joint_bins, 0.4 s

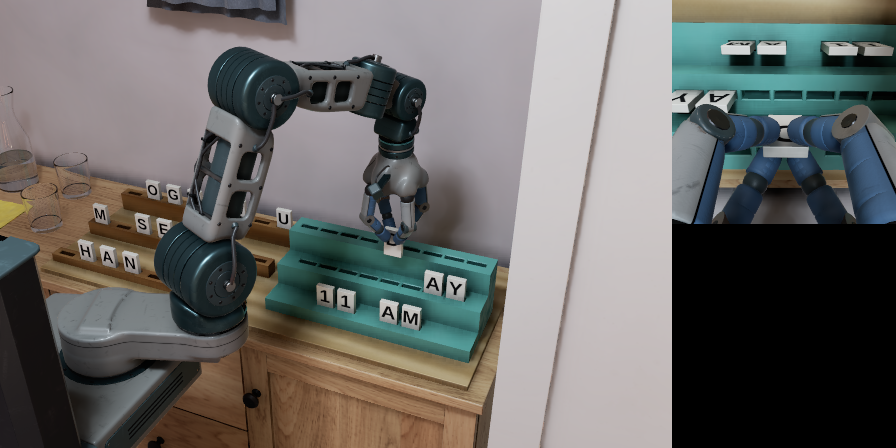R joints 71 -45 15 98 -3 64 -69, 472 -313 194, 4 0 -100, 69 72 3, 16, tips 0 -18 157, 17 0 157, 0 17 156, -17 0 157. Torso joints 583. Base. Camera -654 -722 917, 78 36 -51, 42 -91 -1

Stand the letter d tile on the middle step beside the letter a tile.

132 139 138 118 126 125 115 2 128 128 128 128 127 127 128 128 128 128 127 127 128 128 128 128
